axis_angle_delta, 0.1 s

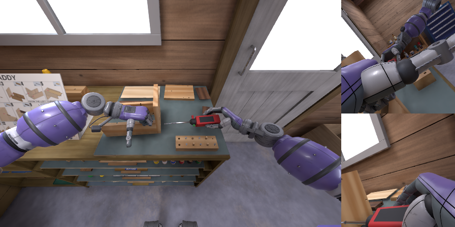R 479 -164 89, 7 87 -48, 94 11 32, 36, tips 16 20 124, 21 71 125, 4 71 125, -12 70 122. L 443 90 85, 3 -40 -91, -7 91 -41, 7, tips 123 -19 41, 20 -42 64, 5 -41 64, -10 -38 59. Base. Head 0 49. Camera 161 0 500, 66 0 -75, 0 -100 0

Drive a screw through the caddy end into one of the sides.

right position: 0.0 0.0 0.1; rotation: -0.05 -0.62 0.78 0.1; gripper: 2.1; thumb: 0.2 3.7 -1.3; index: 0.0 -2.1 -0.7; middle: 0.1 -1.1 -0.4; ring: 0.0 -0.7 -0.2
left position: 0.0 0.0 0.0; gripper: 0.7; thumb: 0.1 0.0 0.0; index: 0.0 0.0 0.0; middle: 0.0 0.0 0.0; ring: 0.0 0.0 0.0
head: -0.2 -0.2
